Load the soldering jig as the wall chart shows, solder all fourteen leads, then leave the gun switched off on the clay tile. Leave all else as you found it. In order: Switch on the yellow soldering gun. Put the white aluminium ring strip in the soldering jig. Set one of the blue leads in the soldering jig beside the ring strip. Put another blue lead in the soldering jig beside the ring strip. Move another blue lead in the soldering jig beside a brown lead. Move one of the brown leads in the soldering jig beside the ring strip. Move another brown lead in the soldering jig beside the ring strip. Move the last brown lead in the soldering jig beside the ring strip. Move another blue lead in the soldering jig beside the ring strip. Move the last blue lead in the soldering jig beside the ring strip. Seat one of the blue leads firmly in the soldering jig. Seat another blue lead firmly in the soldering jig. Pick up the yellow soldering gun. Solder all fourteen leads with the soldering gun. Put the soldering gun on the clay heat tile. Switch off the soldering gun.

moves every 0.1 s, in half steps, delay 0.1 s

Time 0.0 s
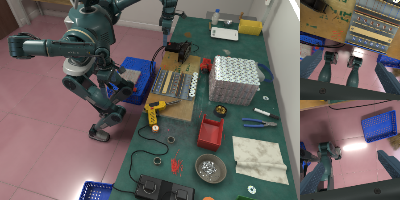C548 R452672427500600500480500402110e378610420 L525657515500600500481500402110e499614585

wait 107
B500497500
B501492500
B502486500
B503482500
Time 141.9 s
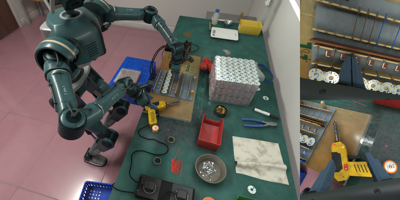C548 R507696423560578519530500405063e437638350 L543713495508600499475501403000e500639556

L503502499500500500508
hold
hold
hold
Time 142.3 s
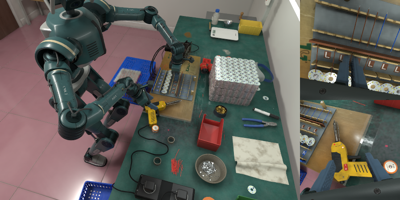C548 R507696423560578519530500405063e437638350 L544714494507600499475501403007e501640556

L500498500
L500488500
L504476500
L530474495501500503500
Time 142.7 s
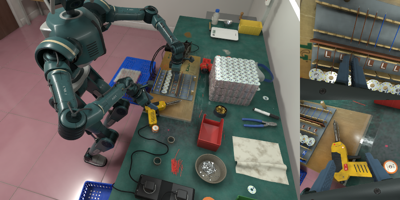C548 R507696423560578519530500405063e437638350 L544712494508600499475501403007e501639556

L556478490501500507500
L575490485501500507500
L577500486503500508500
L558508489502500505500
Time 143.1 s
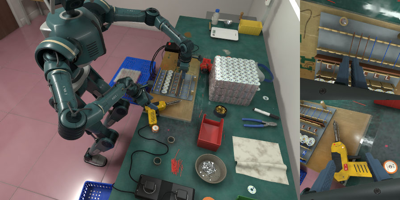C548 R507696423560578519530500405063e437638350 L554708493503600499475500403007e503639548

L535510493501500503500
L516508498
hold
hold
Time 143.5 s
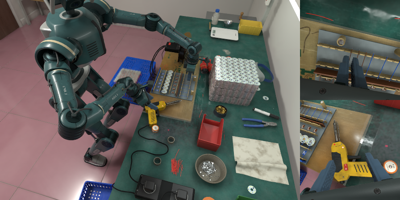C548 R507696423560578519530500405063e437638350 L562710491500600500475500403007e504641536

hold
hold
hold
hold
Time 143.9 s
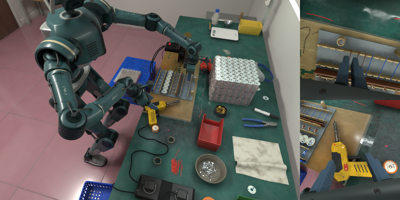C548 R507696423560578519530500405063e437638350 L562710491500600500475500403007e504641536

L499512502
L499524502
L499524502
L500512500
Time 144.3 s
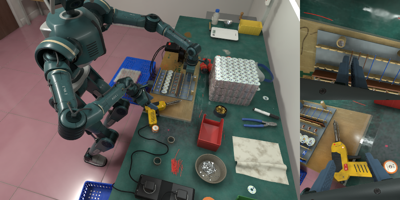C548 R507696423560578519530500405063e437638350 L562713491500600500475500403007e504642535

L500504500
hold
L500500500500500500497
hold
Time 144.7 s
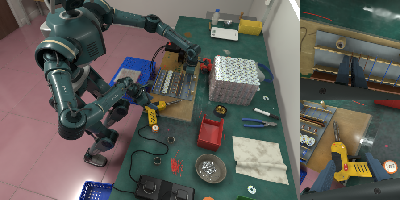C548 R507696423560578519530500405063e437638350 L562714491500600500475500403007e504643535

L500500500
hold
L500500500
L500490500
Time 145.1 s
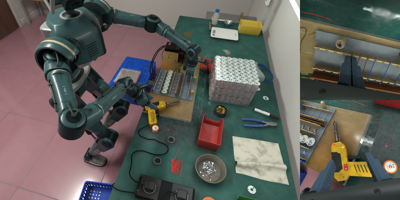C548 R507696423560578519530500405063e437638350 L562714491500600500475500403001e504643535

L496478499e503482508
L478472489e502476522
L457474478499500497500
L437484468498500495500
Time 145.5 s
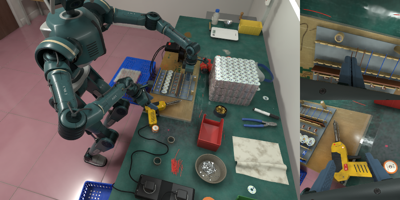C548 R507696423560578519530500405063e437638350 L559710490501600500475500403001e504640537

L427494462499500493500
L425504461498500495500
L432508466498500495500
L450510475
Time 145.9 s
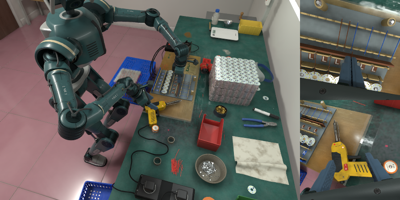C548 R507696423560578519530500405063e437638350 L545709482506600499475501403001e503638545

L469510485
L486506492500500500500
Le501496498
L500500500
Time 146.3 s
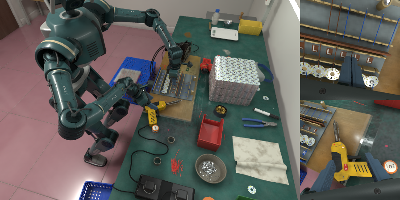C548 R507696423560578519530500405063e437638350 L539710479508600499476501403001e503639546

hold
hold
hold
hold
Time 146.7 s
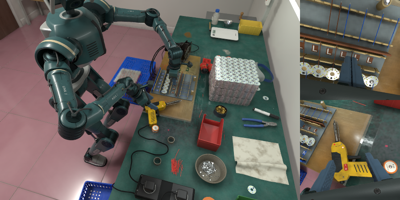C548 R507696423560578519530500405063e437638350 L539710479508600499475501403001e503639546

hold
hold
L500510500
L503518499
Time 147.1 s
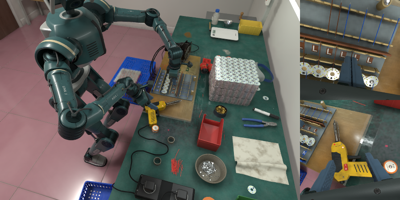C548 R507696423560578519530500405063e437638350 L539710479508600499475501403001e503639546

L504518500
L505510498
hold
hold
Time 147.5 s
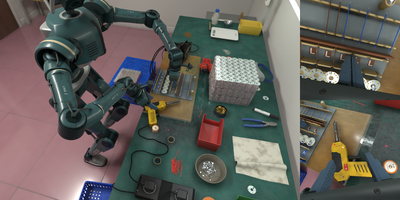C548 R507696423560578519530500405063e437638350 L539713479507600499475501403001e503640545

hold
L503502499500500500508
hold
hold
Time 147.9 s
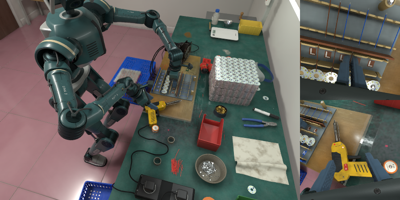C548 R507696423560578519530500405063e437638350 L540713479507600499475501403007e503640544

hold
L500498500
L500490500
L504480501
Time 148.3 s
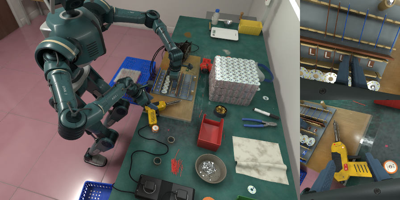C548 R507696423560578519530500405063e437638350 L540714479507600499475501403007e503640544

L520474508
L539476516500500504500
L558484521501500507500
L570494524501500507500
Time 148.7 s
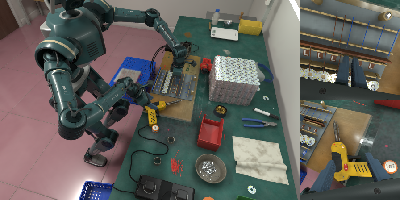C548 R507696423560578519530500405063e437638350 L544709481506600499475501403007e503639544

L569504526502500505500
L561508525500500504500
L545508518501500503500
L528508511
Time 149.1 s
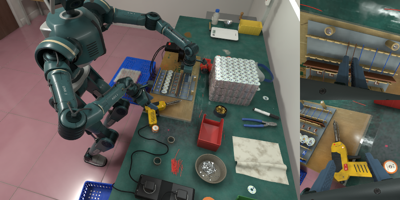C548 R507696423560578519530500405063e437638350 L558709486501600500475500403007e504640537

L514504503
hold
L502500501500500500500
hold
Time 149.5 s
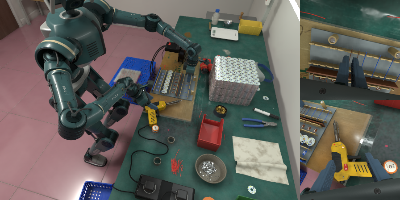C548 R507696423560578519530500405063e437638350 L561710487500600500475500403007e504641533

hold
hold
hold
hold
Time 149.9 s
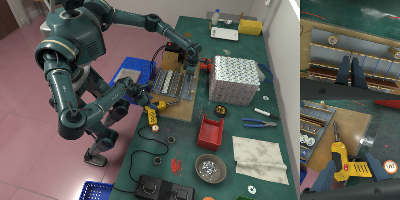C548 R507696423560578519530500405063e437638350 L561710487500600500475500403007e504641533

L498512499
L498524499
L498524499
L501514498
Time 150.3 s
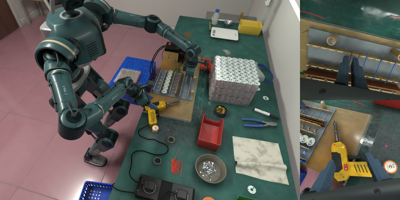C548 R507696423560578519530500405063e437638350 L561713487500600500475500403007e504642533

hold
hold
hold
L500500500500500500497
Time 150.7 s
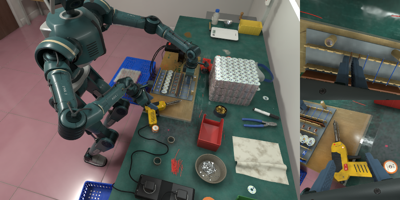C548 R507696423560578519530500405063e437638350 L561714487500600500475500403007e504643532

hold
L500500500
hold
L500494500e501488503
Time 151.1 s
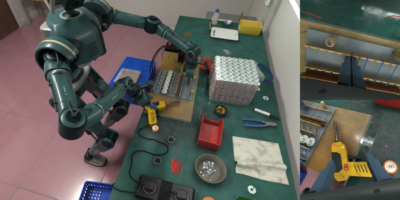C548 R507696423560578519530500405063e437638350 L561714487500600500475500403001e504643532

L500482500
L488474493
L463472479499500497500
L443478464498500495500
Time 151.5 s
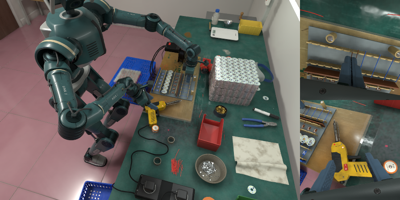C548 R507696423560578519530500405063e437638350 L560711487500600500475500403001e504640533

L426490453498500495500
L421500449500500496500
L424506452500500496500
L440510463498500495500
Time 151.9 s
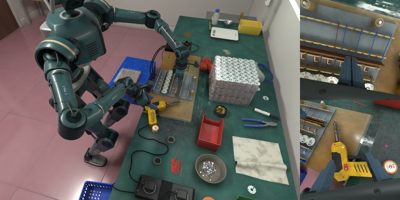C548 R507696423560578519530500405063e437638350 L545708476505600499475501403001e504638539

L458512475e501498498
L477508487
L491502494500500500500
hold
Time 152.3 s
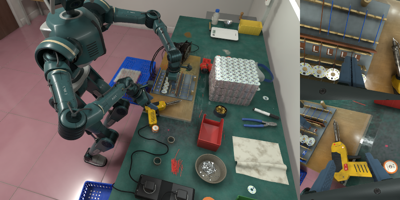C548 R507696423560578519530500405063e437638350 L537710471507600499475500403001e504638539

hold
hold
hold
hold
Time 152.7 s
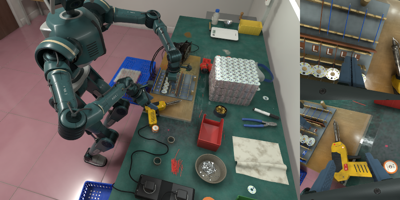C548 R507696423560578519530500405063e437638350 L537710471508600499475500403001e504638539

L501510498
L501520498
L503518499
L505508498
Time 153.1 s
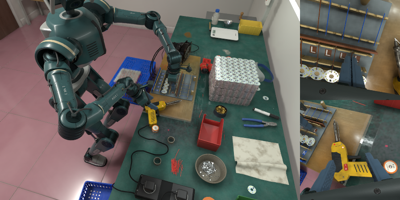C548 R507696423560578519530500405063e437638350 L537713471507600499475500403001e504640539

L504504500
hold
hold
L503502499500500500507
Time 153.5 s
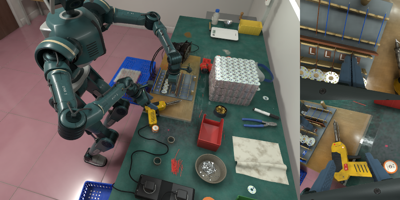C548 R507696423560578519530500405063e437638350 L537713471507600499475500403001e504640538

hold
hold
hold
L500498500
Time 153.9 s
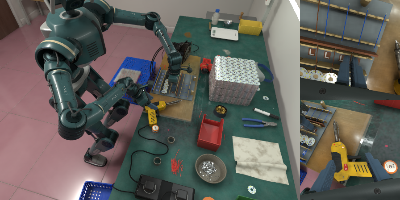C548 R507696423560578519530500405063e437638350 L538714471507600499475500403005e504640538

L500488500
L503478503
L521474513
L544478524501500503500
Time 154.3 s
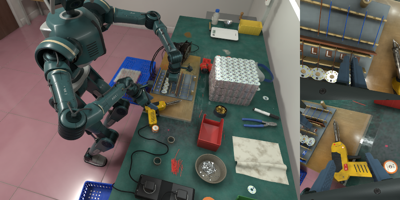C548 R507696423560578519530500405063e437638350 L538711471507600499475500403005e504639538

L564486534502500505500
L571496537501500507500
L571502537501500507500
L564506534502500505500
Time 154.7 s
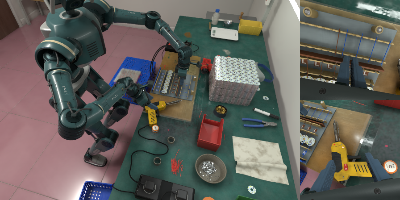C548 R507696423560578519530500405063e437638350 L550708478504600499475500403005e504639537

L547508523501500503500
L531508515
L514506508502500501500
hold
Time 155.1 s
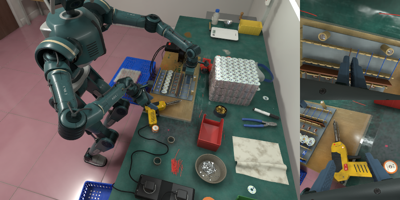C548 R507696423560578519530500405063e437638350 L560710483500600500475500403005e504641531

hold
hold
hold
hold
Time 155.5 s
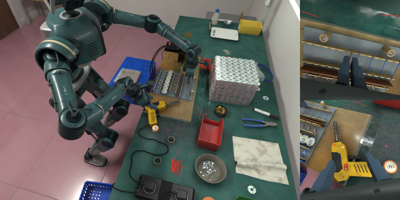C548 R507696423560578519530500405063e437638350 L560710484500600501475501403005e504641530

L500512500
L498524499
L499524497
L501512498
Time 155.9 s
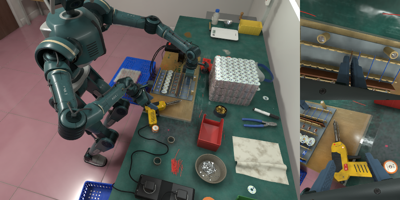C548 R507696423560578519530500405063e437638350 L560713483500600501475501403005e504642530

hold
L499502502
L499502502498500499497
hold
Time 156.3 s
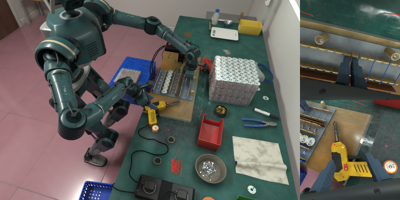C548 R507696423560578519530500405063e437638350 L560714483500600501475501403005e503643529

hold
hold
L501496498
L500486500
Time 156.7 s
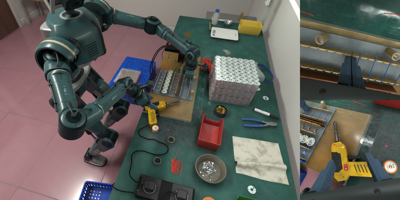C548 R507696423560578519530500405063e437638350 L560714483500600500475500403000e503643530

L497474497e504480506
L475472481
L451476461499500497500
L428486447500500496500
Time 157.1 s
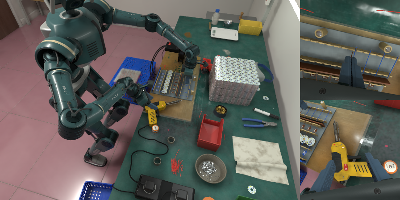C548 R507696423560578519530500405063e437638350 L557709481501600500475500403000e504640532

L419496439499500493500
L421504440499500493500e501496498
L429508446498500495500e502494490
L447510459e501500487
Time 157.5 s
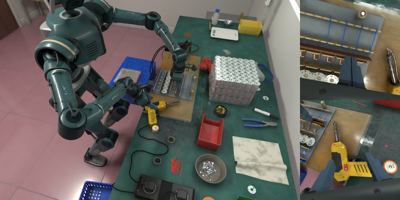C548 R507696423560578519530500405063e437638350 L541709468506600499475501403000e504639535

L467510476
L486506488500500500500
hold
hold
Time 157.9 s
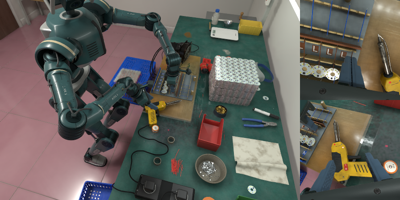C548 R507696423560578519530500405063e437638350 L535710464507600499475501403000e504639532

L500500500
hold
hold
hold
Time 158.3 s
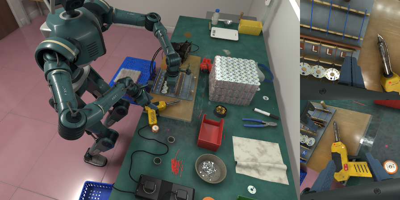C548 R507696423560578519530500405063e437638350 L535710464507600499475501403000e504639532

L500508500
L500518500
L503518499
L506508500
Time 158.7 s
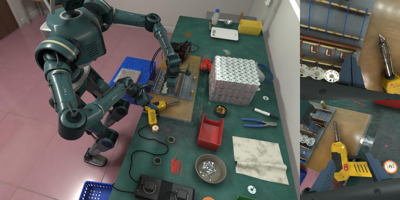C548 R507696423560578519530500405063e437638350 L535712464507600499475501403000e504640532

L504502500
L504502500
hold
L503502499498500499508
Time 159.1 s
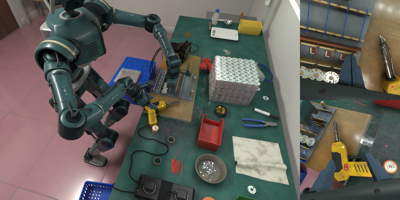C548 R507696423560578519530500405063e437638350 L535713463507600499475501403000e504641531

hold
L502502501
hold
L500498500
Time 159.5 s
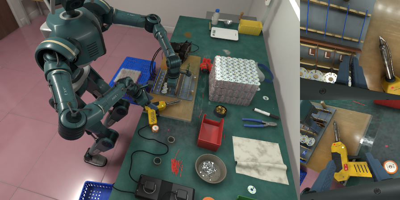C548 R507696423560578519530500405063e437638350 L536714463507600498475500403006e504641532

L500490500
L503480503
L519474516502500501500
L537476532503500503500
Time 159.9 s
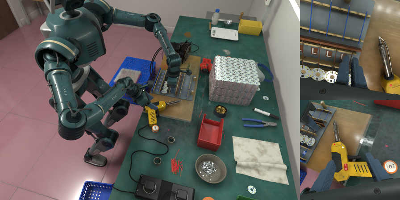C548 R507696423560578519530500405063e437638350 L536711464507600498475500403006e504640532

L555486546502500505500
L563496553501500507500
L562504555501498507500
L556506548502500505500
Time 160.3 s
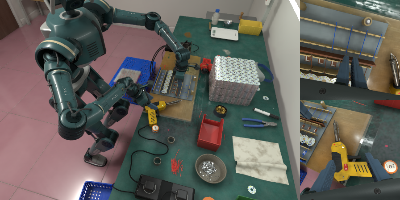C548 R507696423560578519530500405063e437638350 L546708472504600500475500403006e504639534

L540508535501500503500
L524508520501500503500
L511506511
L505502504500500500500
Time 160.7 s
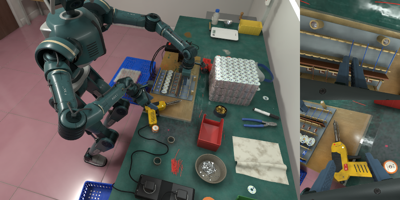C548 R507696423560578519530500405063e437638350 L555710480500600500475500403006e504640534

hold
L500500500
hold
hold
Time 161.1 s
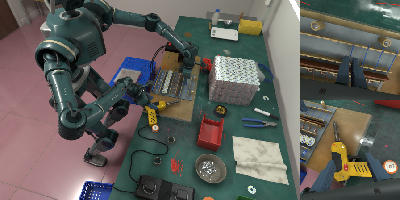C548 R507696423560578519530500405063e437638350 L555710481500600500475500403006e504641533

L500502500
L501512498e500498494
L501522498
L501520498
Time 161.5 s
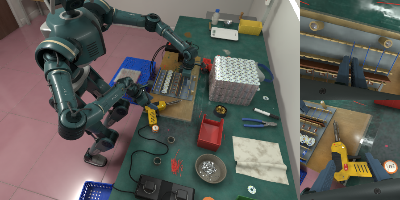C548 R507696423560578519530500405063e437638350 L555712481500600500476500403006e504641533

L500514500
hold
hold
L500500500500500500497
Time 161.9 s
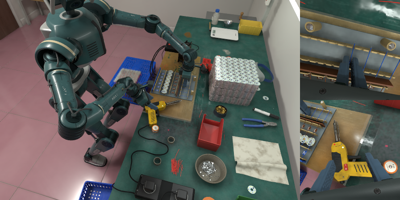C548 R507696423560578519530500405063e437638350 L555714481500600500475500403006e504642532

hold
hold
hold
L500498500
